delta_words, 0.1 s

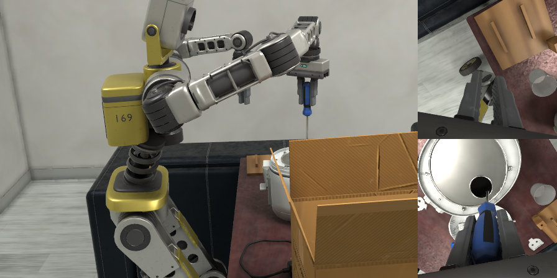R 249 487 1662, -2 100 1, -83 -2 56, 24. L 84 574 2014, -1 100 0, 72 0 -70, 15. Base. Camera 817, -2 33 94, 100 7 0

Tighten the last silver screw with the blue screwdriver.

R right 22 near 3 tipaway 1 ccw 28 tipright 1 close 24 L left 1 B500500500
